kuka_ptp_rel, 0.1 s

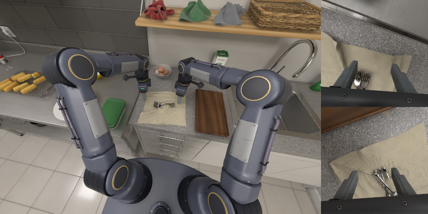R joints -18 49 12 73 -29 70 -38, 532 -15 88, 0 0 -100, -98 21 0, 63. L joints -3 33 2 87 -24 63 -59, 517 211 88, 0 0 -100, 97 26 0, 63. Torso joints 541. Base. Head 11 54. Camera 46 15 636, 58 12 -81, 20 -98 0

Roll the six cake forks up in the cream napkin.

R: PTP_REL {A1 0.01, A2 0.51, A3 -0.76, A4 -1.31, A5 0.55, A6 0.41, A7 2.30}
R: GRIP(59.6)
L: PTP_REL {A1 -0.25, A2 0.42, A3 -0.85, A4 -1.03, A5 0.50, A6 0.08, A7 3.09}
L: GRIP(57.9)
